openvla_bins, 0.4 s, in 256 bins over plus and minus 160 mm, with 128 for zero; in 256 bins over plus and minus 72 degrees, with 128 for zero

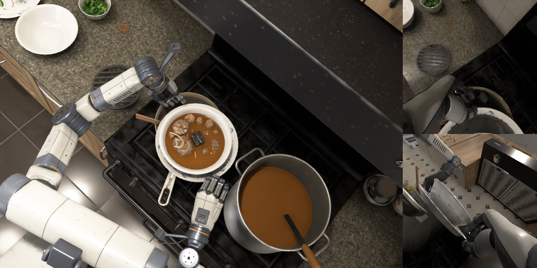R 33 148 1131, 34 -50 80, 11 -82 -56, 18, tips 15 31 124, 21 63 125, 4 63 125, -12 64 122, -28 65 109. L -68 -111 1214, 58 54 61, 48 37 -79, 18, tips 15 -30 124, 21 -63 125, 4 -63 126, -12 -63 122, -28 -65 109. Camera 1300, 14 -35 -93

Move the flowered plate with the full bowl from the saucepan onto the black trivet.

126 114 143 128 128 128 46 128 128 128 128 128 128 128 128 128 128 128 128 128 128 128 139 147 133 128 128 128 48 128 128 128 128 128 128 128 128 128 128 128 128 128 128 128
